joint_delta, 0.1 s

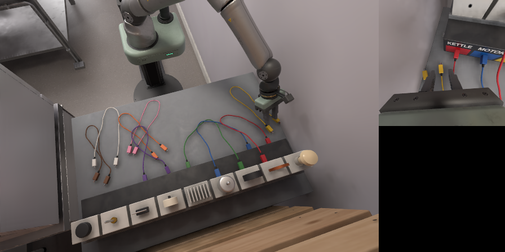R joints -49 50 -21 72 9 29 16, 663 419 77, 51 16 -85, 30 -95 0, 32. Torso joints 469. Camera 873 6 804, -35 10 -93, 29 96 0

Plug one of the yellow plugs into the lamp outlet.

R499506504503500491499500
